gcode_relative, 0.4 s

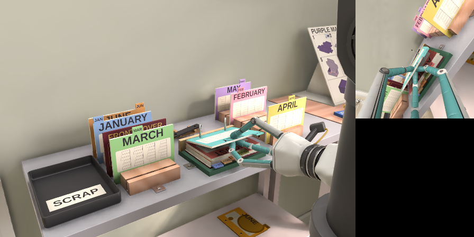R 410 -191 839, 98 1 -18, -18 1 -98, 0, tips 0 -8 199, 4 3 198, -4 3 199. Base. Camera -93 255 1144, 81 -47 -35, -51 -86 -2

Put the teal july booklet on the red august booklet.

G91 G1 X0.0 Y0.0 Z0.0 A0.0 B0.0 C0.0 S13.9
M100 (thumb) 0.0 -5.1 2.1
M100 (index) 4.3 3.1 3.4
M100 (middle) -4.5 2.5 3.1
